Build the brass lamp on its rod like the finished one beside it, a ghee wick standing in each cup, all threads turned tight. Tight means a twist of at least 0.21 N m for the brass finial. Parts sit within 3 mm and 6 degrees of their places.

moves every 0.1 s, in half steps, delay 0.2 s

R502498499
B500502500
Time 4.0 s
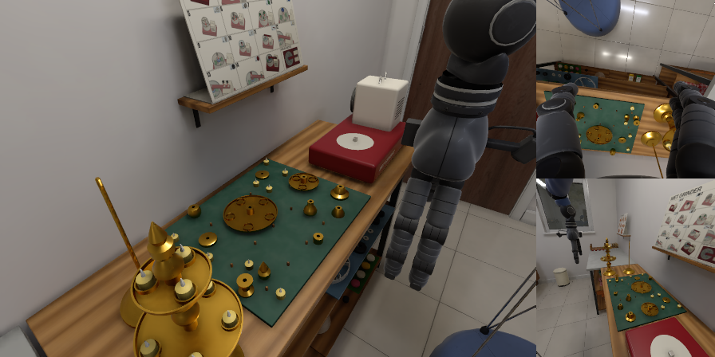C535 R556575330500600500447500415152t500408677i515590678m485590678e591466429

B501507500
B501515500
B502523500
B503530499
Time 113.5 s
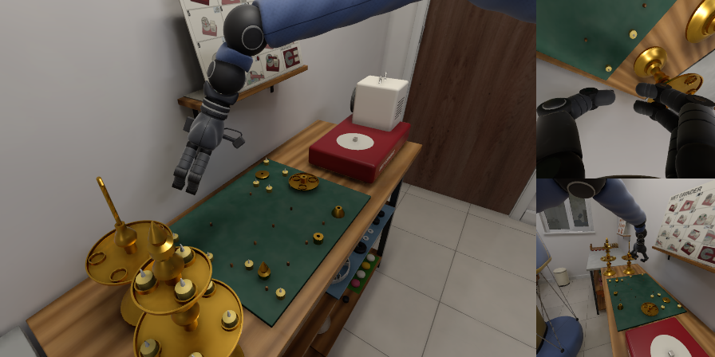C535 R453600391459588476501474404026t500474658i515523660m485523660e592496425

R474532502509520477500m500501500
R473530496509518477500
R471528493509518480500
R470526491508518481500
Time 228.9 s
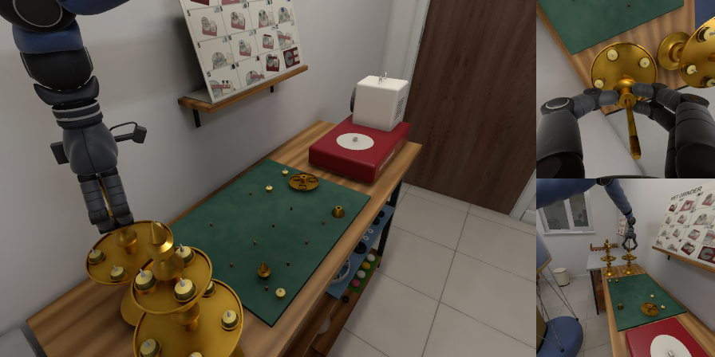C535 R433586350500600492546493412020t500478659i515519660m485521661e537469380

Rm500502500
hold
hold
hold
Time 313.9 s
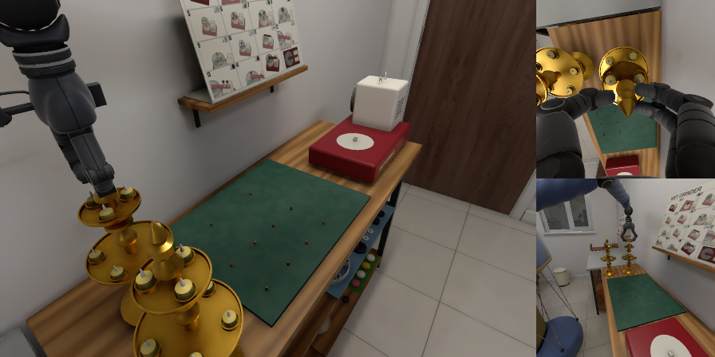C535 R432566349497600502435497575028t500473658i515522660m485524660e537472382

hold
R499498497499476497500e495478482
R499498497499444494500
R501494496499424494500
R501496498499412497500
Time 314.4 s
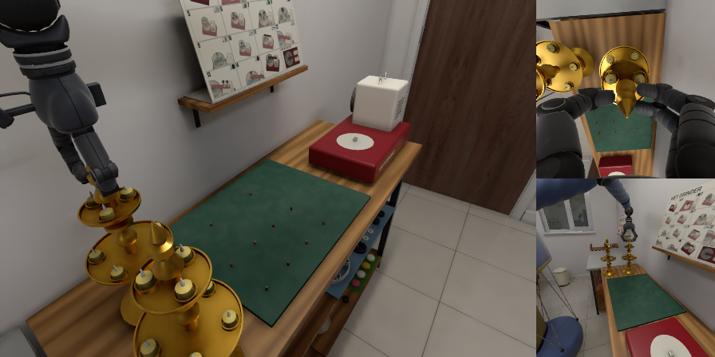C535 R432566349498600501425498566029t500473658i515525660m485525660e537469380

R501496498500404500500e498480484
R503498499500400500500
R501496498502400501500
R501498498502400501500e500476483
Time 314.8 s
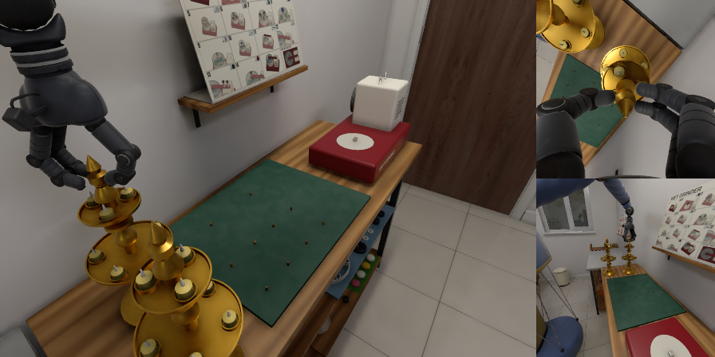C535 R433566349500600500400500494029t500473658i515525660m485525660e537463376

R501496498500402500500
R501496498500402500500e499474477
R499498497500400500500
R499496497500398500500
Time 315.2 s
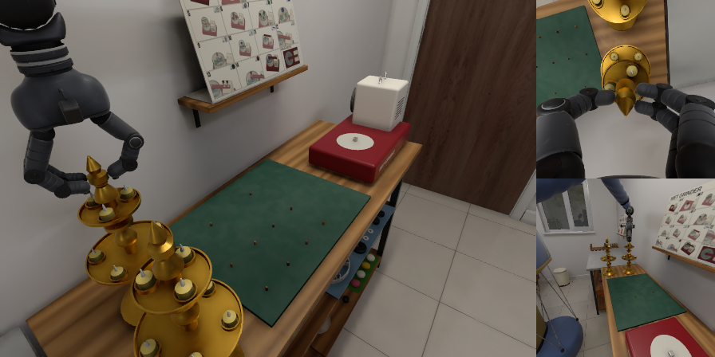C535 R433566350501600500432500427029t500473658i515525660m485525660e538456372

R499496497502398501500e499470473
R498496499502396501500
R499496497500396500500
R501498496500396500500e498472467
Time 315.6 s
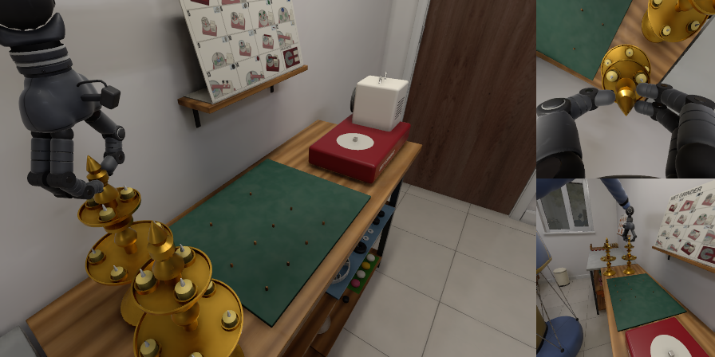C535 R432566350500600500493501400029t500473658i515525660m485525660e539451368

R499496497500396500500
R501496496500396500500
R499496494499396502500e498472464
R501498496499398502500
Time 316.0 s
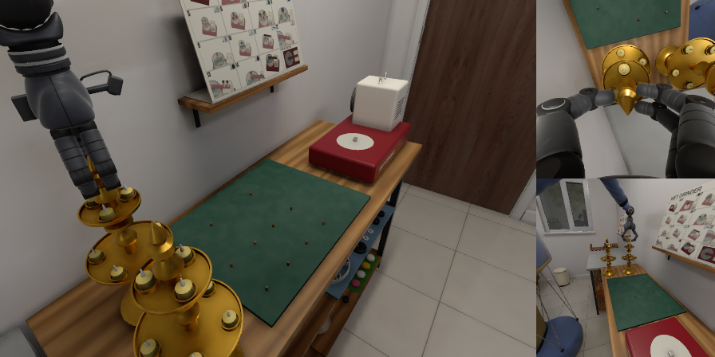C535 R432566349501600500574499433029t500473658i515525660m485525660e539441358

R501496496502398501500
R501496496502398501500
R501496496500400500500
R502498497500402500500e495490472
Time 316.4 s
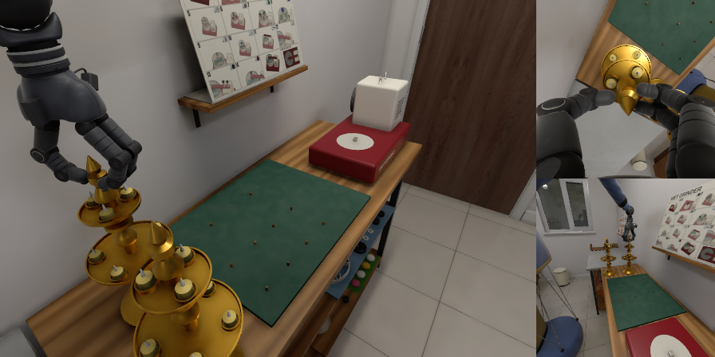C535 R432566349501600500600499496029t500473658i515525660m485525660e539436352

R501498496499404502500e495500489
R502498497499406502500e496506502
R502496497500406500500e495506504
R502496497500406500500e493508503
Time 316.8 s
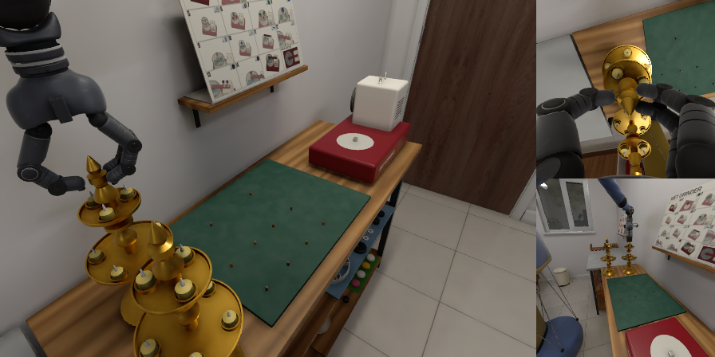C535 R432566349500600500576500565029t500473658i515525660m485525660e539432345

R501496496500406500500e494508501
R503498495500406500500e494508501
R502498497500406500500e494506501
R502498497500408500500e495508504
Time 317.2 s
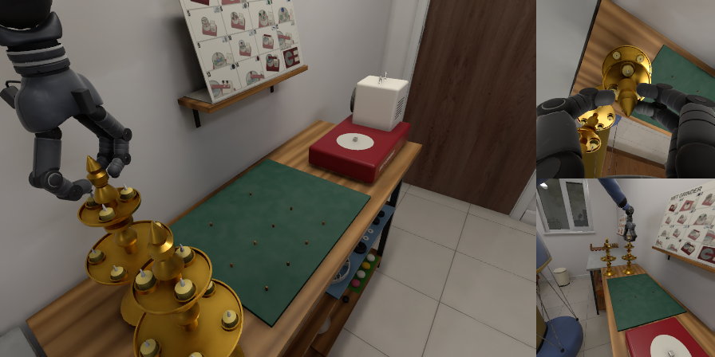C535 R432566349501600500514500599029t500473658i515525660m485525660e539431346

R502496497500438500500
R501496498500476500500
hold
hold
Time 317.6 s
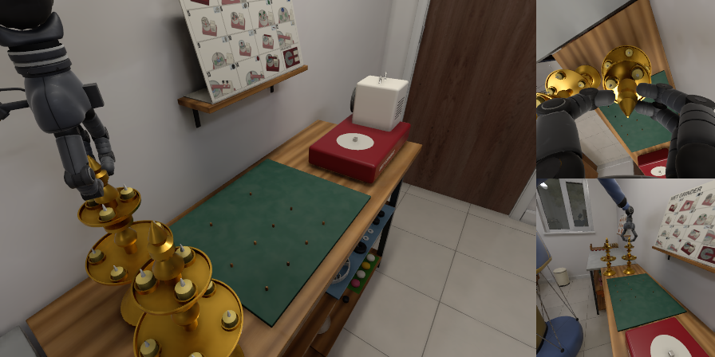C535 R432566349501600500460500592029t500473658i515525660m485525660e540431345

Rt500503501i500498501m500497500
Rt500506501i500496501m500495500
Ri500495500m500495500
Rt500501500i500495500m500495500
Rt500500498i500499499m500498499
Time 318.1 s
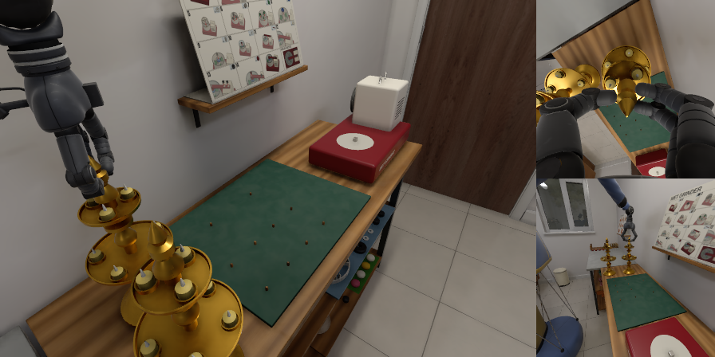C535 R432566349501600500460500592023t500477659i515522660m485522660e540431345

Rt500502497i500499498m500497497
R501498496502502501500t500506497i500498498m500495497
R501498496502534501500t500504498i500499499m500497498
R501496496500572500500i500498500m500496499e493538546
R499498497500592500500t500503499
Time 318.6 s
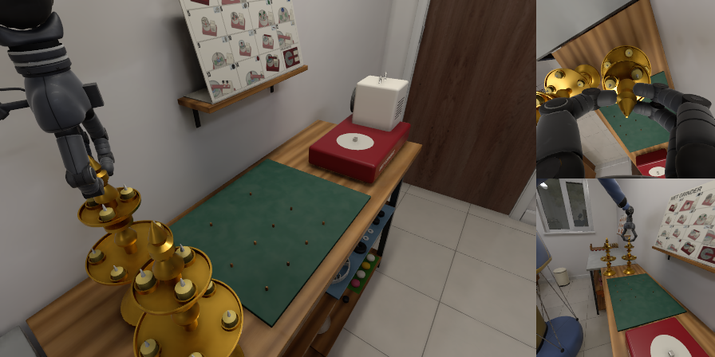C535 R432566349500600500464500593020t500478658i515520659m485521660e540431346

R499500497500600500500t500504499i500497499m500494498
R501498496500602500500
R501498496500600500500t500504498i500497499
R501498496500600500500
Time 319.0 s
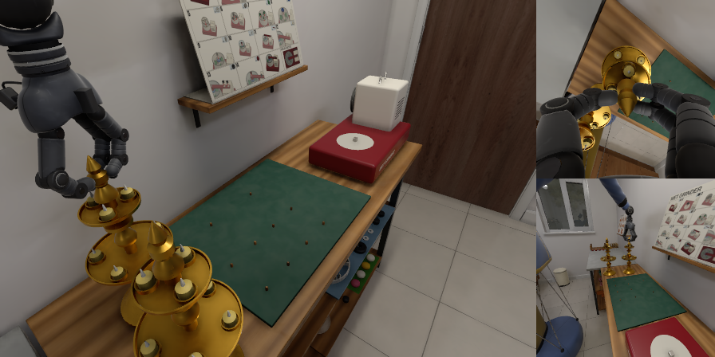C535 R432566349500600500524500597019t500478658i515519659m485521660e540438355

R501498496500600500500
R501500496498600499500
R499498494498602499500
R501498496501602498500e487538520
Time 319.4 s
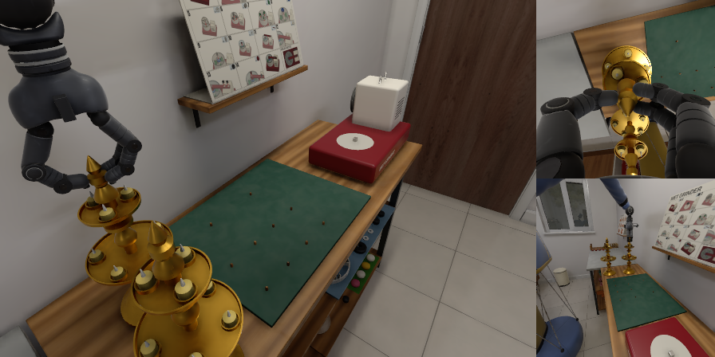C535 R432566349500600500589500545019t500478658i515519659m485521660e539448366

R499500494501600498500
R499498494500600500500
R501500496500600500500
R501500496501600498500e489536512
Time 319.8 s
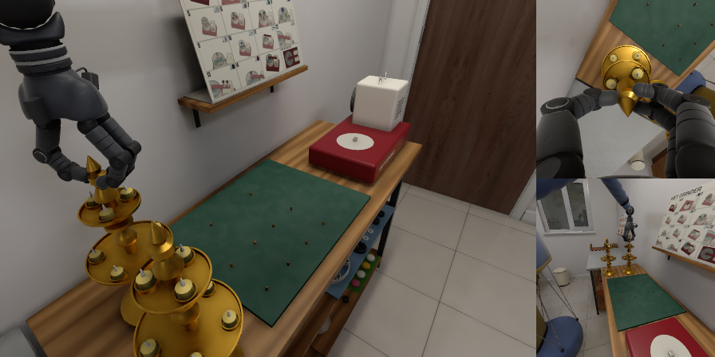C535 R432566350500600500595500469019t500479658i515519659m485520660e538455372

R499498494501600498500
R500498493500600500500
R499500494500598500500e491534513
R501500496501596498500
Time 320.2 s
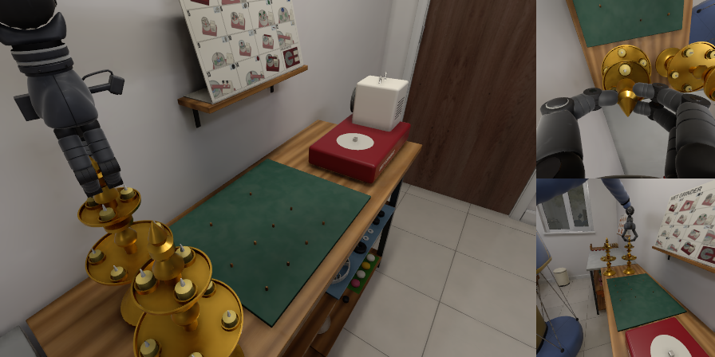C535 R432566350500600500547500412019t500478658i515519659m485520660e537463376

R500498493501596498500
R500500493500594500500e490530508
R500500493500596500500
R502498494500594500500e491522503
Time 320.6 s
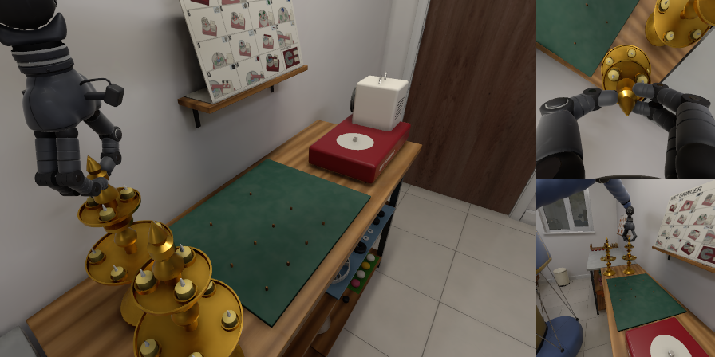C535 R432566350500600500484500401019t500478658i515519659m485519659e537467378

R499500494500592500500e494510498
R500500493500592500500e493504496
R500498493501592498500e495504494
R500498493501592498500e492506494
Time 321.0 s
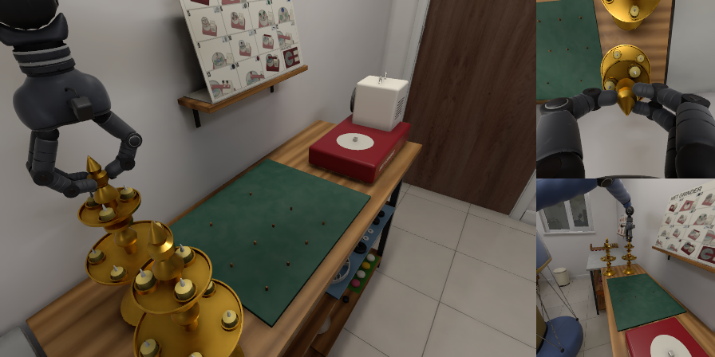C535 R433566350500600500423500436019t500478658i515519659m485519659e536470380

R500500493500592500500e494508498
R500500493500590500500e495504497
R500498493500590500500e493506496
R497498493500590500500e492506494
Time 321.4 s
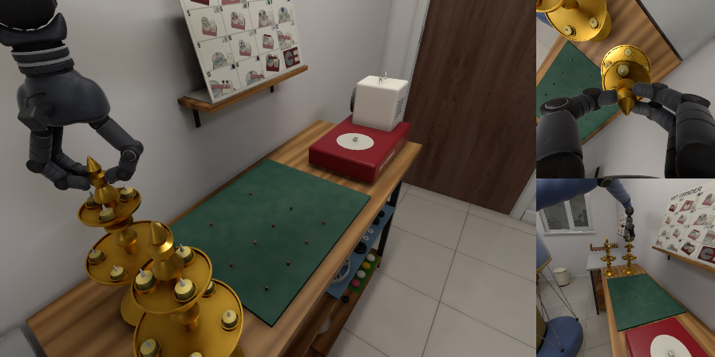C535 R433566350500600500400500502019t500478658i515519659m485519659e536470380

R499500494500568500500
R499500494500530500500
hold
hold
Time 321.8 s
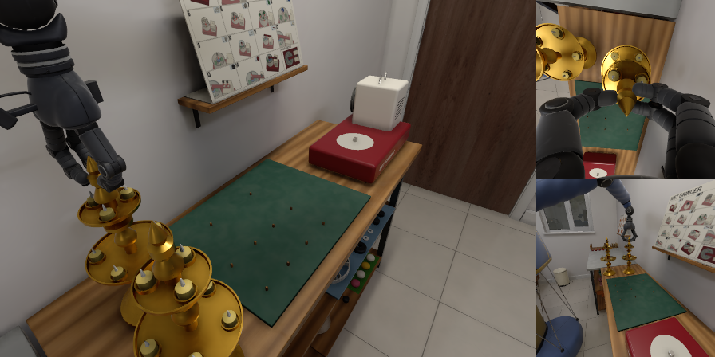C535 R433566349500600500420500560019t500478658i515519659m485519659e536471380

R501498496500500500500
hold
hold
hold
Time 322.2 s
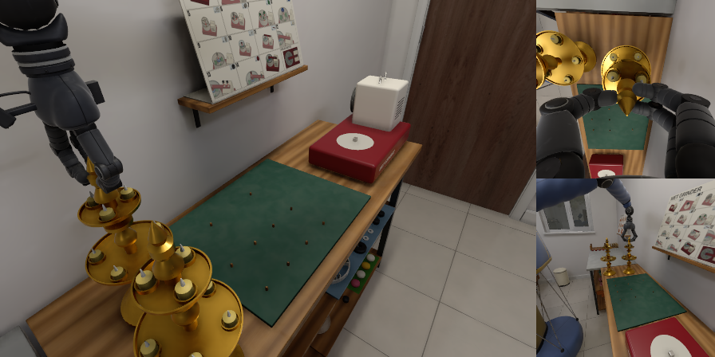C535 R433566349500600500422500563019t500478658i515519659m485519659e536471380

R502498497500500500500
hold
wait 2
Rt500504499
Rt500502500i500499500m500499500
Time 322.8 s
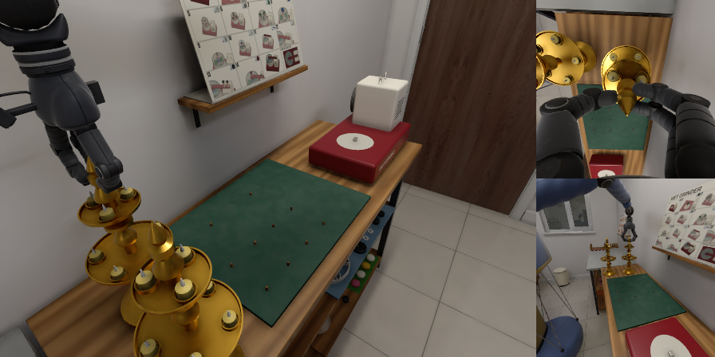C535 R433566349500600500422500563019t500478658i515519660m485519659e537471381

Rt500499500i500501500m500501500
Rt500498500i500502500m500502500
R499498497t500497500i500503500m500503500
Rt500497500i500503500m500503500
hold
Ri500502500m500502500
Rm500502500
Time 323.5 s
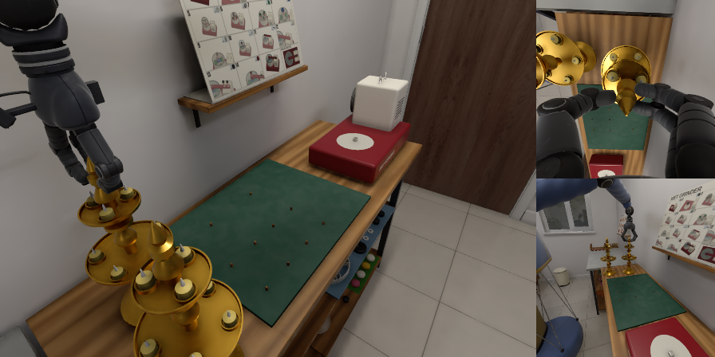C535 R433566349500600500422500563026t500474658i515523660m485523659e536471380

Ri500501500
Ri500501500
R501498496503470499500e497484486
R501498496503432499500
R501496496500412500500e498476484
R501498498500408500500
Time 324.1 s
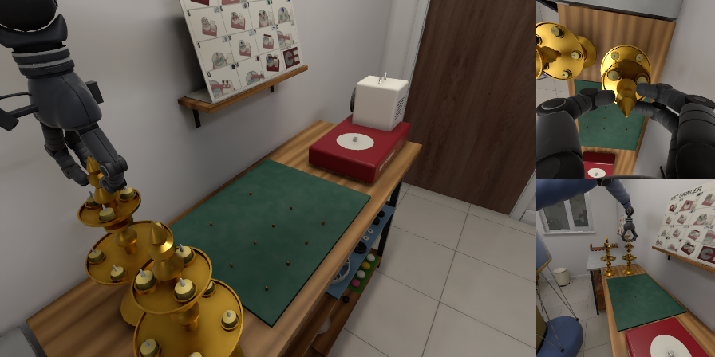C535 R433566349500600500413500549029t500473658i515525660m485524660e536469379

R500498500500404500500
R501496498500402500500e500478483
R499496497500400500500
R499496497502400501500e499474480
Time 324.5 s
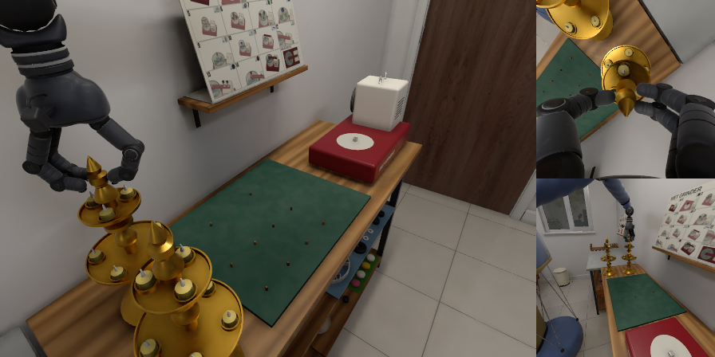C535 R433566350501600500402501480029t500473658i515525660m485524660e537464376

R501496498500400500500
R500496500500400500500e500474478
R498498499499400502500
R499498497500400500500
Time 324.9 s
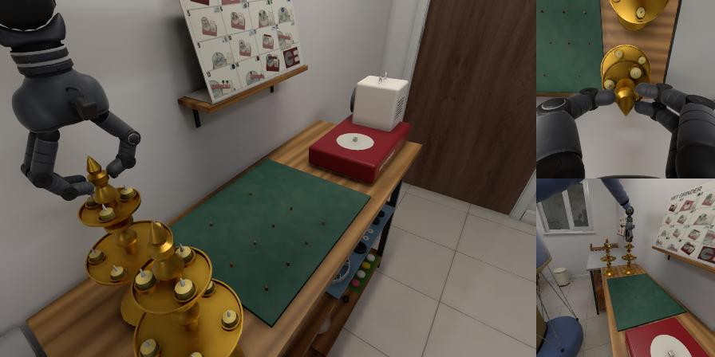C535 R432566350501600500452500412029t500473658i515525660m485525660e538455371

R499496497502400501500e497470469
R499496494502400501500
R501494496500400500500
R499498497500400500500e498474467
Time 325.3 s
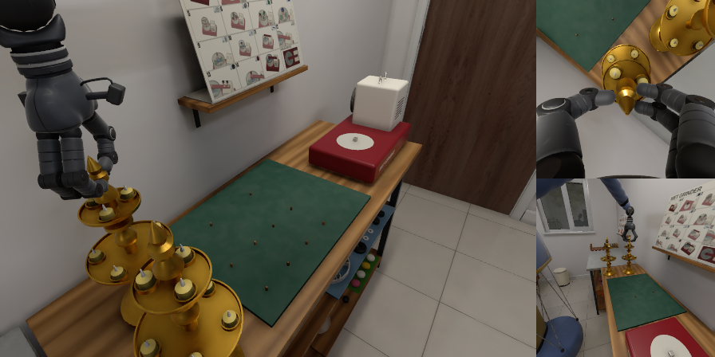C535 R432566350500600500517500401029t500473658i515525660m485525660e538449367

R499498497499400502500
R501496496500400500500
R501496496502400501500
R499496494502400501500e496472459
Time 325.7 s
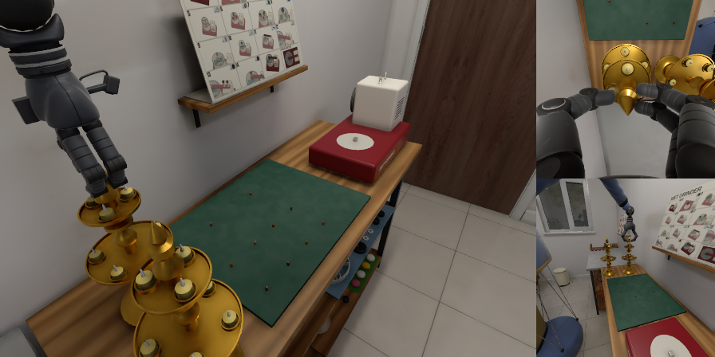C535 R432566350501600500581499441029t500473658i515525660m485525660e539442360

R501498496500400500500
R501496496500400500500
R502498497499402502500
R502496497499404502500e496492481
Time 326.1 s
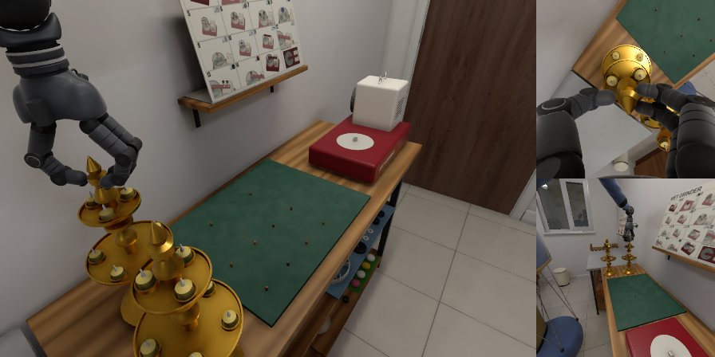C535 R432566349501600500599499513029t500473658i515525660m485525660e539435351

R503496495500404500500e495504494
R502498497500404500500e494508501
R501498496500406500500e495508504
R502496497500404500500e495506504
